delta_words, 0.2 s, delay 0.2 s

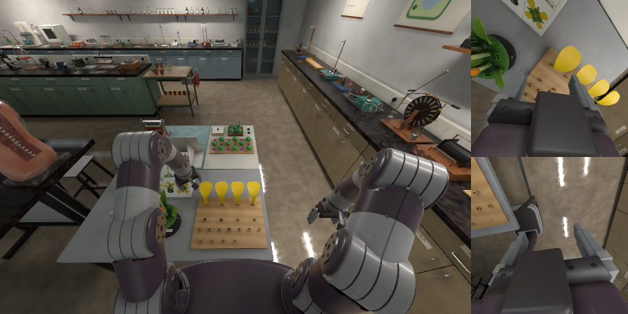R 373 670 292, 0 100 0, 100 0 0, 94. L -230 667 481, -2 97 23, 87 -10 49, 85. Base. Camera 900, 0 70 71, 100 0 0

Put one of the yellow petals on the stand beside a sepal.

R right 0 L right 47 down 68 away 61 tipaway 1 cw 28 tipleft 6 open 3
